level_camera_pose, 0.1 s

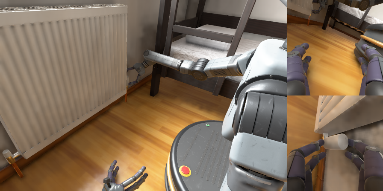R -90 643 1188, -71 69 -11, -68 -64 35, 61, tips 22 -40 176, 22 40 176, -22 40 176, -22 -40 176. L -20 770 467, 45 7 89, 84 -37 -39, 151, tips 22 88 176, 22 -88 176, -22 -88 176, -22 88 176. Camera 862, 4 56 83, 100 -7 0
R477661547429569489432436535061t500500500i500500500m500500500r500500500 L495693367545507589584463461151t500500500i500500500m500500500r500500500

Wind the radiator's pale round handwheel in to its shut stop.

R478661547429570489432436535057t500504500i500496500m500496500r500504500
